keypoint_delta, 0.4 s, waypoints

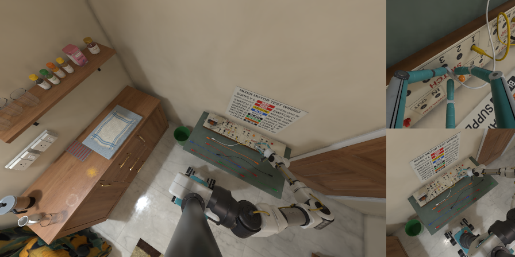R 589 1159 368, -16 71 68, -15 -70 70, 18, tips 0 -16 199, 13 7 199, -13 7 199. Base. Camera 1990, -1 91 42, 100 1 0

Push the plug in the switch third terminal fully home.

R492480525515531446510542465t500499500i501502501m499501501 B500500500
